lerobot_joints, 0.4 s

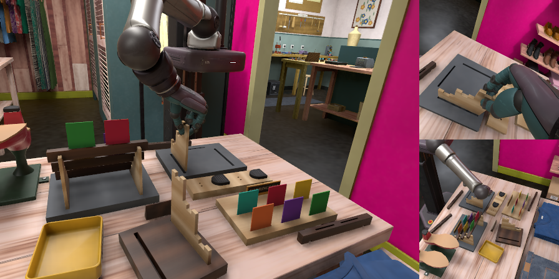R joints 57 80 44 46 -15 93 -109, 494 -291 133, -24 7 -97, 11 99 5, 1, tips 16 37 124, 25 54 125, 8 53 125, -10 43 56, -22 42 51. Torso joints 811. Base. Camera 1051 -581 355, -78 51 -36, 52 85 6
{"j1.pos": 56.6, "j2.pos": 80.4, "j3.pos": 43.6, "j4.pos": 46.0, "j5.pos": -14.5, "j6.pos": 92.8, "j7.pos": -109.3, "grip.pos": 1, "thumb_x.pos": 16.2, "thumb_y.pos": 37.4, "thumb_z.pos": 124.2, "index_x.pos": 24.7, "index_y.pos": 53.5, "index_z.pos": 125.5, "middle_x.pos": 7.6, "middle_y.pos": 53.2, "middle_z.pos": 125.0, "ring_x.pos": -9.8, "ring_y.pos": 42.7, "ring_z.pos": 55.8, "little_x.pos": -21.9, "little_y.pos": 41.9, "little_z.pos": 50.5, "t1.pos": 810.7, "forward.pos": 0.0, "left.pos": 0.0, "turn_left.pos": 0.0}

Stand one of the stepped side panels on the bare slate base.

{"j1.pos": 56.1, "j2.pos": 81.6, "j3.pos": 43.3, "j4.pos": 43.9, "j5.pos": -14.4, "j6.pos": 94.4, "j7.pos": -109.4, "grip.pos": 1, "thumb_x.pos": 18.3, "thumb_y.pos": 56.6, "thumb_z.pos": 117.0, "index_x.pos": 22.2, "index_y.pos": 44.7, "index_z.pos": 122.1, "middle_x.pos": 5.2, "middle_y.pos": 43.7, "middle_z.pos": 119.9, "ring_x.pos": -9.9, "ring_y.pos": 43.0, "ring_z.pos": 55.8, "little_x.pos": -21.6, "little_y.pos": 42.0, "little_z.pos": 50.4, "t1.pos": 810.7, "forward.pos": -0.1, "left.pos": 0.0, "turn_left.pos": 0.0}
